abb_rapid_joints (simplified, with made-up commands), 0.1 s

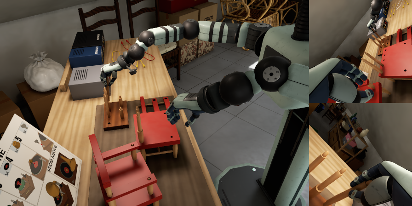R joints 92 38 90 62 40 24 -70, 739 -288 155, 32 -3 -95, 94 -11 32, 4, tips 12 28 105, 21 43 106, 6 47 105, -8 34 50. L joints 137 58 63 108 44 -18 -71, 520 187 285, 15 -14 -98, -70 68 -21, 20, tips 13 -23 105, 18 -56 106, 4 -56 105, -10 -56 102. Torso joints 710. Base. Camera 663 666 714, -11 -80 -59, -98 18 -6
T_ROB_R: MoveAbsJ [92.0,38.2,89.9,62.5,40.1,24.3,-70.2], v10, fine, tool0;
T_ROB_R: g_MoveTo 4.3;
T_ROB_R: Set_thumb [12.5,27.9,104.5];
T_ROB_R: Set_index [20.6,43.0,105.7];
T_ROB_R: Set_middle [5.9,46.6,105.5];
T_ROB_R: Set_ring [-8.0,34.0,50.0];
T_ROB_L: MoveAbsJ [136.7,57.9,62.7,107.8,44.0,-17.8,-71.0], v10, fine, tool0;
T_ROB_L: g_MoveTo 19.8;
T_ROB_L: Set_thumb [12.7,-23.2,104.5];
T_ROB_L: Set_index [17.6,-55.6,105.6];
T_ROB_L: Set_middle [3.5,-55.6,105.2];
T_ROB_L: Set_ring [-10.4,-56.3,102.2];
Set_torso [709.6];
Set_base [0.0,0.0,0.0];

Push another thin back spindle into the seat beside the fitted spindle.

T_ROB_R: MoveAbsJ [96.1,41.2,91.5,73.2,48.6,26.8,-64.8], v500, fine, tool0;
T_ROB_R: g_MoveTo 0.0;
T_ROB_R: Set_thumb [13.6,35.9,102.2];
T_ROB_R: Set_index [19.4,39.3,104.4];
T_ROB_R: Set_middle [5.4,41.9,103.4];
T_ROB_R: Set_ring [-8.1,35.0,48.3];
T_ROB_L: MoveAbsJ [136.7,58.0,62.7,107.8,44.0,-17.8,-71.0], v10, fine, tool0;
T_ROB_L: g_MoveTo 20.3;
T_ROB_L: Set_index [17.6,-55.8,105.6];
T_ROB_L: Set_middle [3.5,-56.4,105.4];
T_ROB_L: Set_ring [-10.5,-56.5,102.2];
Set_base [0.0,0.1,0.0];
